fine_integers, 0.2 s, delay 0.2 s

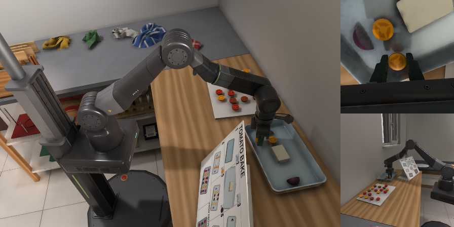R 723 13 40, -1 1 -100, -12 -99 0, 32. Base. Camera 540 -705 938, -17 69 -71, 99 11 -13
72259,1350,3964,-31311,1909,107,3162,0,0,0

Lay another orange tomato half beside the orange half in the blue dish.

72224,1336,2332,-31361,1902,23,4662,1,-10,-2
